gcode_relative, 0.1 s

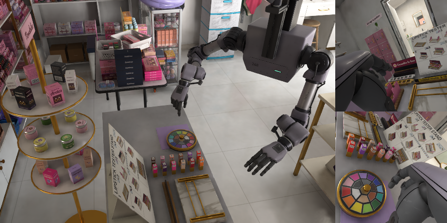R 364 -333 162, 0 0 -100, 99 16 0, 47, tips 15 4 123, 24 88 124, 5 44 74, -11 40 66, -27 38 59. L 571 188 222, 43 -34 -84, -86 13 -49, 96, tips 15 12 123, 26 -105 124, 5 -106 125, -16 -106 122, -40 -102 103. Base. Camera 1460 426 1102, -64 -50 -58, -62 79 0

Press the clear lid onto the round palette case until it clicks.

M2
